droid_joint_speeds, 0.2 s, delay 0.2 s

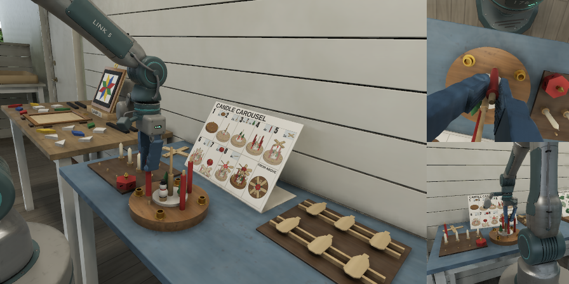R joints 21 -2 129 0 53 2, 359 -123 150, 0 0 -100, 39 92 0, 14. Torso joints 59. Base. Camera -133 -573 442, 84 44 -31, 48 -87 7

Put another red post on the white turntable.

[0.00, 0.06, 0.07, 0.00, -0.13, 0.00, 1.00, 0.000, 0.000, 0.000, 0.00]
